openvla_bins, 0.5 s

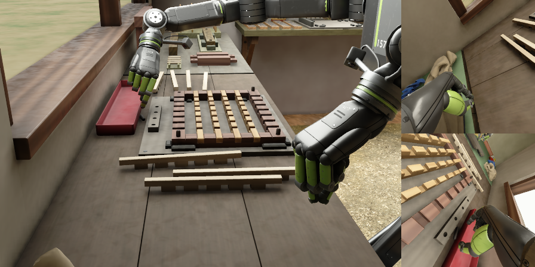R -156 -91 1174, -28 91 31, 14 36 -92, 30, tips 15 16 125, 15 77 125, 6 44 75, -10 40 66, -21 39 60. L 160 85 592, 2 93 37, 98 -9 19, 0, tips 14 -38 123, 19 -49 125, 6 -44 68, -10 -41 60, -21 -40 55. Base. Camera 378, -1 -93 -36

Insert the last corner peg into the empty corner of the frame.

127 151 135 128 126 127 79 128 128 128 128 128 128 128 128 128 128 128 128 128 128 128 128 128 128 128 128 128 0 128 128 128 128 128 128 128 128 128 128 128 128 128 128 128 128 128 128
